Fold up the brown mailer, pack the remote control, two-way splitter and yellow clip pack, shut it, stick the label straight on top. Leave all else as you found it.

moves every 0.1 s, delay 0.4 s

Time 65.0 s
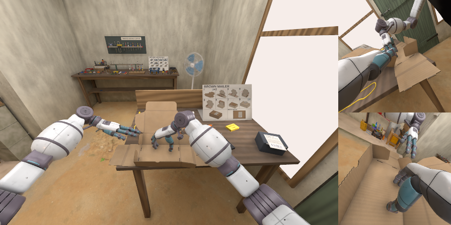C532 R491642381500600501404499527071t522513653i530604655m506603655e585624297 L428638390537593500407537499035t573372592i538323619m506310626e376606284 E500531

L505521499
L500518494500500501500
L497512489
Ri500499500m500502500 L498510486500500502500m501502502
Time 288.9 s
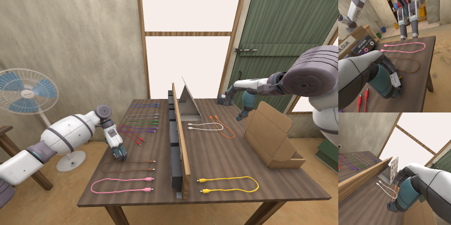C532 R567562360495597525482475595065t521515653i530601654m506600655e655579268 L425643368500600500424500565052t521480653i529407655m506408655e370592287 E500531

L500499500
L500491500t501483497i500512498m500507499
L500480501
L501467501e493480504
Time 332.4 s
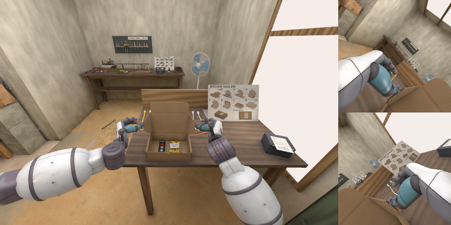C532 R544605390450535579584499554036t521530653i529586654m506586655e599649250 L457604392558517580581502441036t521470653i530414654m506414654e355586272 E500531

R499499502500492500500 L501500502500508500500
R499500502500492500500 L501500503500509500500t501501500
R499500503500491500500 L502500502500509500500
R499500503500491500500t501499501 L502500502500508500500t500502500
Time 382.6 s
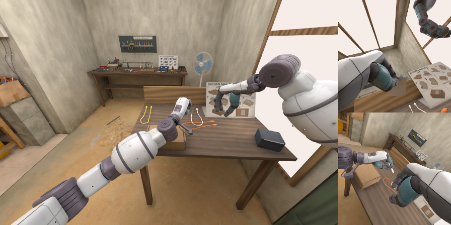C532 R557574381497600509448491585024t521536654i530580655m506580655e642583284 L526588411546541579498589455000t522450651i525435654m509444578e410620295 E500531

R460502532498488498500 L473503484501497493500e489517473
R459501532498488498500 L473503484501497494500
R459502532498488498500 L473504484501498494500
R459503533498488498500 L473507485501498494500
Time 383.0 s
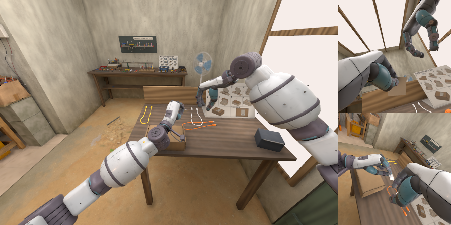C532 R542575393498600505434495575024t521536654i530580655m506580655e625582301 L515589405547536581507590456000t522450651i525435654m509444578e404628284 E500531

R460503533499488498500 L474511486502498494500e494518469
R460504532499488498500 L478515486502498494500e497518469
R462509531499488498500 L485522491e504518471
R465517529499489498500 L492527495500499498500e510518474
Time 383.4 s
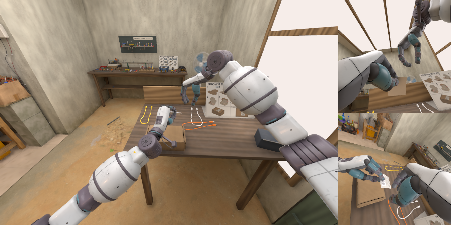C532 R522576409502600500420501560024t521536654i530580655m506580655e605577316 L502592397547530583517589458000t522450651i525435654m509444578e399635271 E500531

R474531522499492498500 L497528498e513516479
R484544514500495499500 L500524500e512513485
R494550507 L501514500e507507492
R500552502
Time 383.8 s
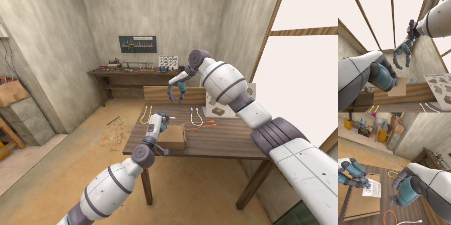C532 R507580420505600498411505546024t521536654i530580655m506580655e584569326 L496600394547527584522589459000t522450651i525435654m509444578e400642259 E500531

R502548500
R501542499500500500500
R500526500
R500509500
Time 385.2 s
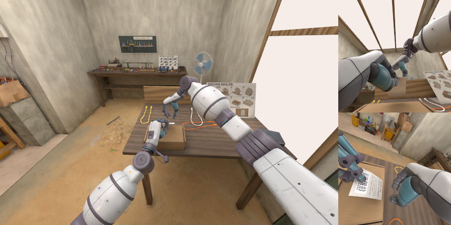C532 R503612424506600497410506542024t521536654i530580655m506580655e579583323 L496607394547527584522588459000t522450651i525435654m509444578e403646255 E500531

L500512501
L500515500
L500513500499500500500
L500510499498500500500
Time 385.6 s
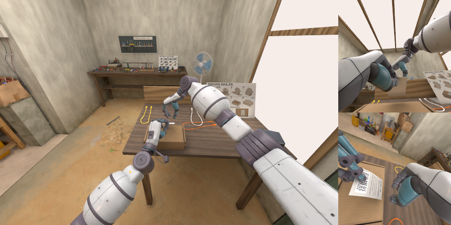C532 R503612424506600497410506542024t521536654i530580655m506580655e579583323 L496607394547527584522588459000t522450651i525435654m509444578e404646254 E500531

L500506499496500500500
L500504499495500500500
R500500499 L500504499496501500500
R499505491 L499505498496500500500t504488496i502514495
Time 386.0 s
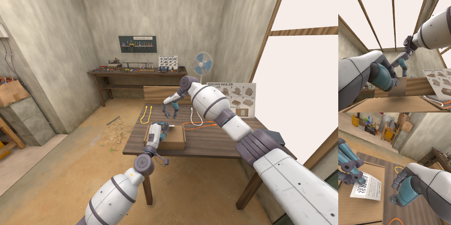C532 R503612424506600497410506542024t521536654i530580655m506580655e579583323 L496613394547528584522588458000t522450651i525435654m509444578e406648251 E500531

R498511483 L499504498495500500500
R497514479e516515490 L500503498495501501500
R497513480 L500502498496501501500
R498513483 L499503498496500500500
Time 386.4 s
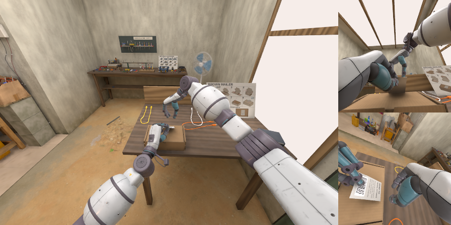C532 R503612423506600497410506542024t521536654i530580655m506580655e580584322 L496615393547533582522585453000t522450651i525435654m509444578e402646253 E500531

R498514486 L499504499496500500500
R499514491 L499502500497500500500
R500514495
R500512498
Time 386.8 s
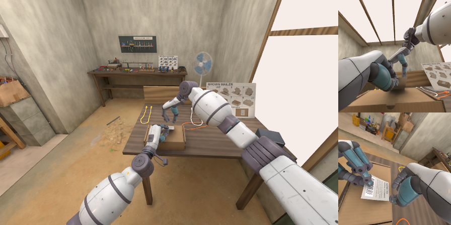C532 R502618414506600498410506542024t521536654i530580655m506580655e586590318 L496617392548539579522582446000t522451652i525436654m509444578e398643255 E500531

R500509499 L501500500
R500507499
hold
L500500500
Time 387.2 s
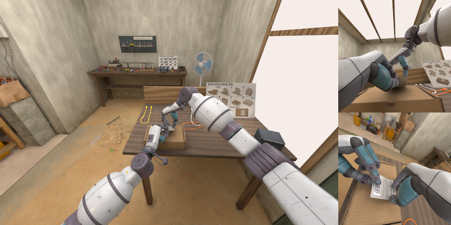C532 R502623411506600497410506542024t521536654i530580655m506580655e587594316 L496617392548541578522580444000t522451652i525436654m509444578e396642256 E500531

hold
R500506499500500499500i500502501 Lt503490497i502510496
R500506498502500499500 L500498502496500500500t501497499i501503499
R500505497503500499500i500503501 L500497503492500500500t500501500i500499500e483481519
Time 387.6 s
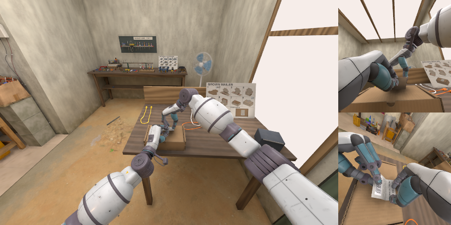C532 R501624411505600498410505542023t521536654i530579654m506580654e587594316 L496617392548541578522580444000t522451652i525436654m509444578e396642256 E500531

R501505497503499499500 L500496505489500501500
R500506498503499499500i501503501 L499496507487500501500t500501500
Ri501503501 L499497508485500501500t500501500i499499500
Ri501504501 L499497508483501501500t500503500i499497500
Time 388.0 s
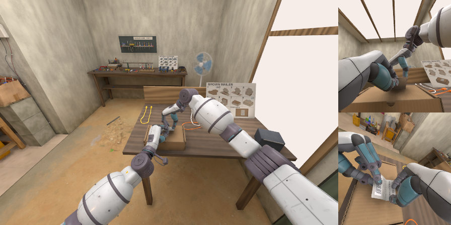C532 R501624411505600500410504543023t521536654i529579654m506580655e589595315 L496617392548544576522578441000t522451652i525435655m509444578e393638260 E500531

L498497508482501501500t501509500i499489500m500501503
L499497509481500501500t500514501i498485500m500500505e490467531
L499498508482500501500t500514501i499490500m500501510e494470529
Ri501505501 L500499506484500501500t500511501e497475524
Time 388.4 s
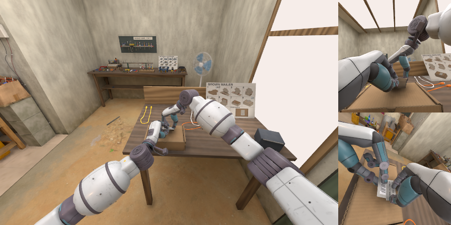C532 R501624411505600504409503542023t521536654i530579654m506580655e590596315 L495616395548560564522563425000t521453652i525433655m509444578e387627271 E500531

L500500501490500501500t501507500m500499505e499486513
L501499496m500500503
L500500493499500500500t501502500m500500503
Ri500505502 L500500493t501500501
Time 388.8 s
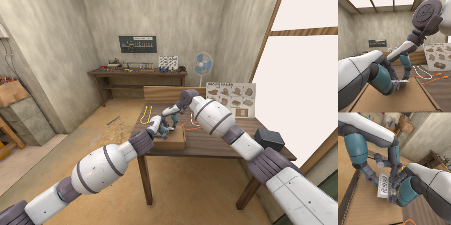C532 R501624411505600504409503542023t521536654i530579654m506580655e590596315 L495616397547573549522544413014t521467653i523420655m509446586e384615282 E500531

L500499493t501497501m500500502
L500500492t500494500
L500501492t500493500m500500501
Ri500506501 L499502493
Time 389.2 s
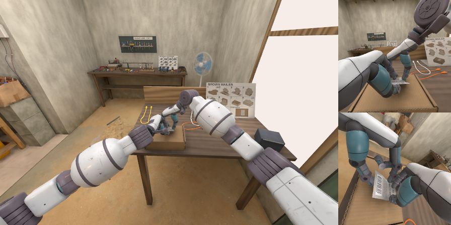C532 R501624411505600504409503542023t521536654i530580654m506580655e590596315 L495616395547576544521539410018t521471653i523420655m509446591e383615282 E500531

L499502493
L499499492
L500493490501500500500
L499486488503500500500e493496497
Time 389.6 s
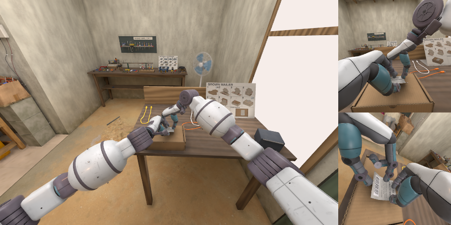C532 R501624411505600504409503542023t521536654i530579655m506580655e590596315 L495616391547576544522539410012t522465653i523420655m509446592e382616281 E500531

L498480484504500500500
Ri500507502 L496477480503500500500
R500506500 L494476477503501500500
L493476477503500500500
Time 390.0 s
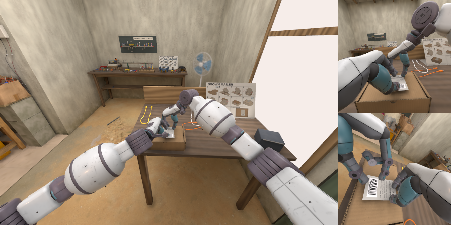C532 R501624410505600504409503542023t521536654i530580654m506580655e590596315 L495613387547576545522540411010t522464653i523420655m509446593e380616279 E500531

L494477478503500500500e488492495
L495480481503500500500e489491497
L497487489e493495498
L499497497
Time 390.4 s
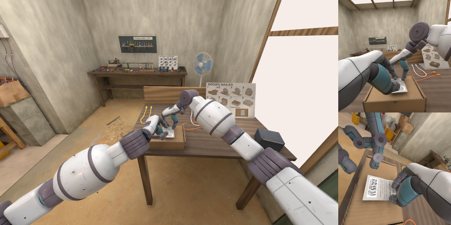C532 R501624410505600504409503542024t521536654i530580655m506580655e590596315 L493603378547573550521545413010t522464653i523420655m509446593e376614276 E500531

Ri501507501
hold
hold
hold
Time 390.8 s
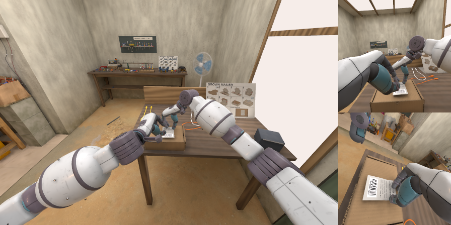C532 R501624411505600504409503542024t521536654i530580655m506580655e590596315 L491595371547571552522548415010t522464653i523420655m509446593e373612275 E500531

hold
hold
L500501502
hold
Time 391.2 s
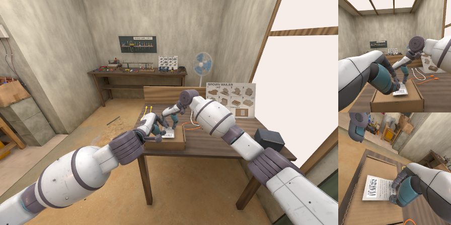C532 R501624410505600504409503542024t521536654i530580654m506580655e590596315 L491596371547571552521548415010t522464653i523420655m509446593e373612275 E500531

hold
hold
R500506495
R500505490499500499500i500507502
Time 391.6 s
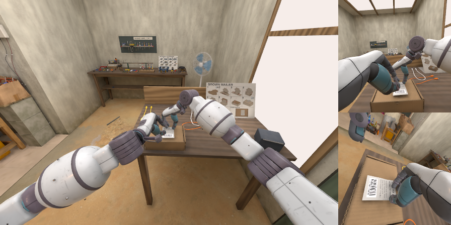C532 R501624410505600504409503542024t521536654i530580654m506580655e590596315 L491596371547571552521548415010t522464653i523420655m509446593e373612275 E500531

R499505487498500499500
R499505486
R498505486498500499500i501503501
R499505488
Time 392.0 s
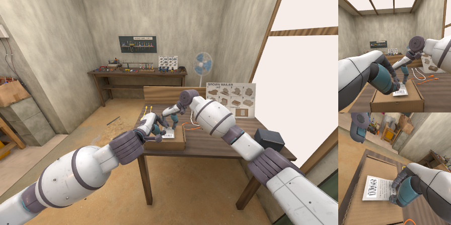C532 R502624409505600504409503542025t521536654i530582655m506580655e591597314 L491596371547571552521548415010t522464653i523420655m509446593e373612275 E500531

R500505492i501500500
Ri501499500
Ri500498500
Ri500497499
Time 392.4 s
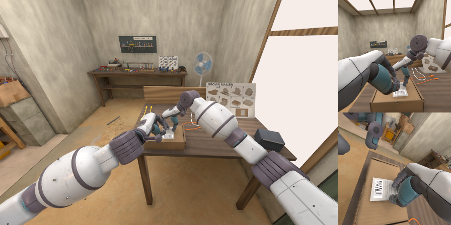C532 R501624404505600502410503543026t521536654i530585656m506580655e593599312 L491596371547571552521548415010t522464653i523420655m509446593e373612275 E500531

Ri500496499 L498500500
R501505494i500495499 L492497499
R501504488 L486493498
R501504486i501496499 L483491498
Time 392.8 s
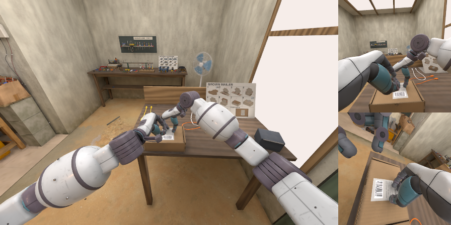C532 R501624402505600502410503543026t521536654i530585656m506580655e594599311 L491596371547571552521548415010t522464653i523420655m509446593e373612275 E500531

R500503486499500499500 L483491498
R500503486 L483492498
R500502486 L483492498e483486492
R500502486i500501501 L483492498
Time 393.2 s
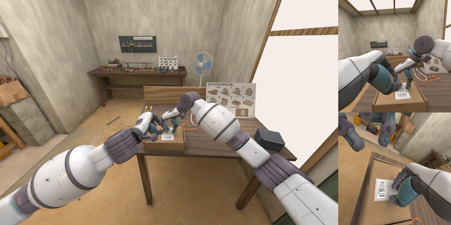C532 R501624398505600502410504543023t521536654i530579654m506580655e596601310 L486593370547571552522548415010t522464653i523420655m509446593e369609272 E500531

R499501486i499501501 L484492498
R499501486i499502501 L490495498
R499501487498499500500
R500501493
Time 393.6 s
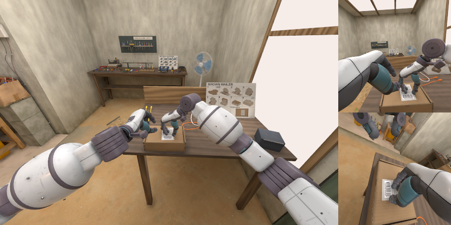C532 R501624392505600502410504543023t521536654i531578654m506580655e599602307 L479589369547571552521548415010t522464653i523420655m509446593e362603268 E500531

R501501498i500501500
hold
hold
hold
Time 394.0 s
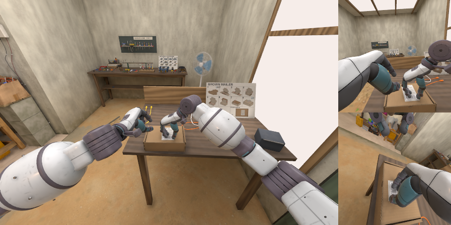C532 R501624387505600500409505542024t521536654i530580655m506580655e600603306 L476588368547571552521548415010t522464653i523420655m509446593e359601267 E500531

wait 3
Ri501500499
hold
R500501500
hold
R500501500i499500501
R500503500
R500504500
R500506501
hold
hold
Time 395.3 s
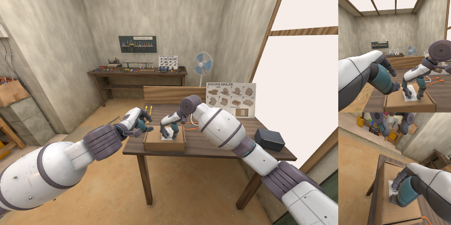C532 R501624387505600500409505542023t521536654i530580654m506580655e600603306 L476588369547571552521548415010t522464653i523420655m509446593e360602267 E500531

Ri500503501
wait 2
R502489500t500497500i500507501m500504500e503491504 L486496502499504504500t499505500i499496500
R504473500500501499500t500494500i501511501m500508500 L472492504499508509500t500508500i499492500
R512462498502503500500t500491500i500510500m500510500 L462490505499510512500t499511500i498489500
R522465494503506502500t500490500i500509500m500510500 L459493504498511514500t500510500i499490500
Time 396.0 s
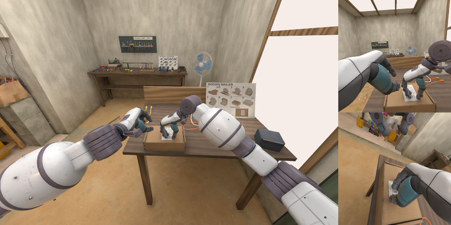C532 R501624387505600500409504542023t521536654i530578654m506580654e600604306 L476588369547571552521548415010t522464653i523420655m509446593e360602267 E500531

R536471493504508504500i500505500m500506500 L458494505498512514500t500506500i499494500e470449478
R545478492504509506500 L459494505498512514500
R548482492504510506500 L459494505498511513500
R547482492504511506500 L459494505498511513500
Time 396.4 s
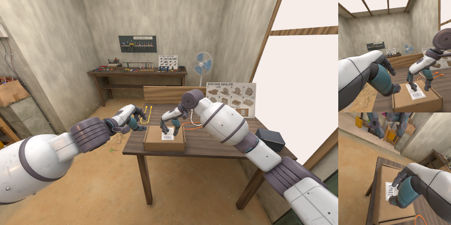C532 R506611386504600502411502546043t521527654i530591655m506591655e606599306 L462586370541580544502548412027t521474653i522409655m509446593e347584260 E500531

R546482491504511505500 L458495505499512514500
R546482491504510505500 L459495505499512514500
R546482491504510506500 L462495505498511513500
R547483491504510506500 L467496504498509511500
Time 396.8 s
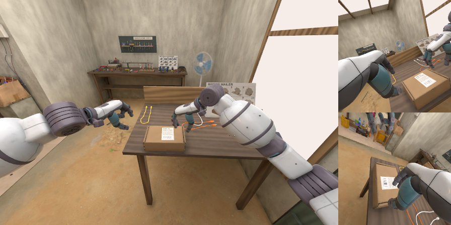C532 R523603384497600508418493557049t521524654i530593655m506593655e623599294 L446584371532587537480544413030t521477653i522407655m509446593e338567251 E500531

R547483492504510505500 L481498502499506507500
R546483492504510505500
R546483491504510505500 L499501500
R546483491504510505500e530485461
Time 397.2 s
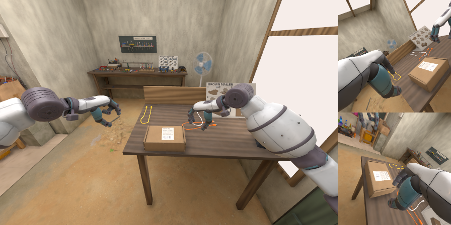C532 R543595380490598516429482568049t521523654i530593655m506593655e638597280 L428582373520593531458537417030t521477653i522407655m509446593e335559246 E500531

R544483492504510505500 L500500500
R538485492504509505500
R522492495
R507498499
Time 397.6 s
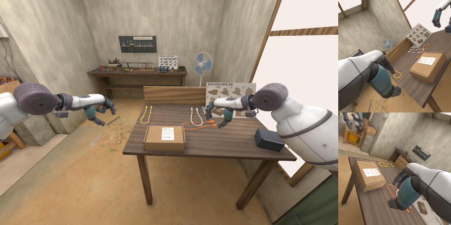C532 R563587377485596524442472577049t521523654i530593655m506593655e652593263 L425581373517594530453535419030t521477653i522407655m509446593e335559246 E500531

hold
hold
hold
R500500499500501500500
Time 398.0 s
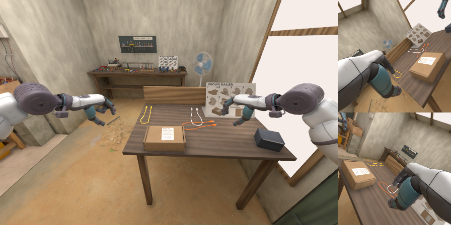C532 R576582375482594530452465581049t521523654i530593655m506593655e658589254 L425581373517594530453535419030t521477653i522407655m509446593e335559246 E500531

hold
L500500500
L500500500
hold
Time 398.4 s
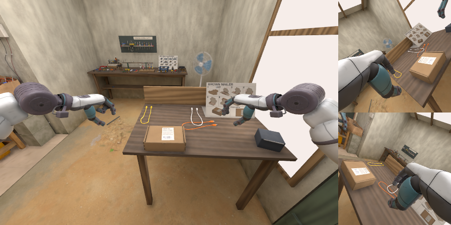C532 R576582375483594530452466581049t521523654i530593655m506593655e658589254 L425581373517594530453534419030t521477653i522407655m509446593e335559246 E500531

hold
hold
hold
hold
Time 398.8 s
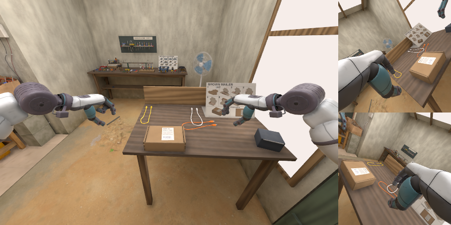C532 R576582375483594530453466581049t521523654i530593655m506593655e658589254 L425581373517594530453534419030t521477653i522407655m509446593e335559246 E500531

hold
hold
hold
hold
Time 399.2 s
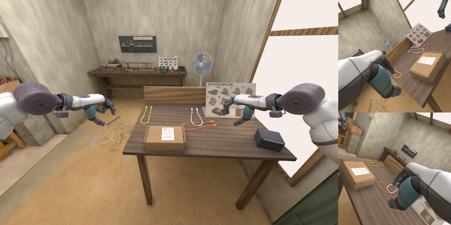C532 R576582375483594530453466581049t521523654i530593655m506593655e658589254 L425581373517594530453535419030t521477653i522407655m509446593e335559246 E500531

hold
hold
hold
hold
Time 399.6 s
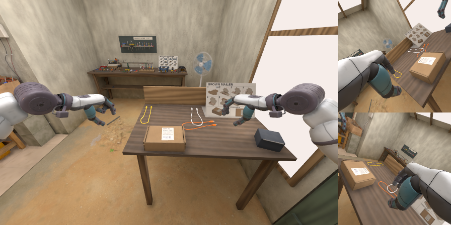C532 R576582375483594530453466581049t521523654i530593655m506593655e658589254 L425581373517594530453535419030t521477653i522407655m509446593e335559246 E500531

done
